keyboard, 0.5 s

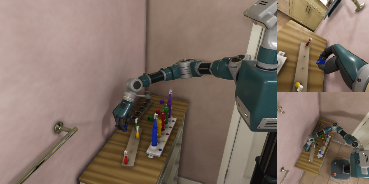R -67 714 984, 0 100 0, -58 0 -82, 14, tips 15 31 124, 25 59 125, 6 60 125, -10 41 58, -21 40 52. Base. Camera 1703, 0 46 89, 100 -1 0

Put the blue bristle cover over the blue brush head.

> d59 r94 s11 q3 x14 ring -1 1 -2 little -1 1 -2
